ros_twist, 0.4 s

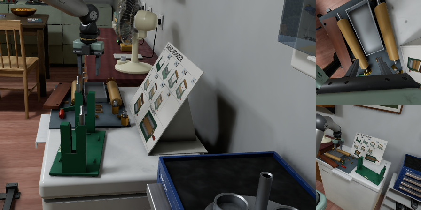R 548 161 133, 0 0 -100, 95 -31 0, 56. Base. Camera 489 -1316 563, 21 91 -36, 98 -21 6

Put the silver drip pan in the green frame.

twist: {linear: {x: 0.062, y: 0.179, z: -0.081}, angular: {x: -0.01, y: 0.00, z: 0.65}}
gripper: {position: 0.052}
cmd_vel: {linear: {x: 0.000, y: 0.000}, angular: {z: 0.000}}
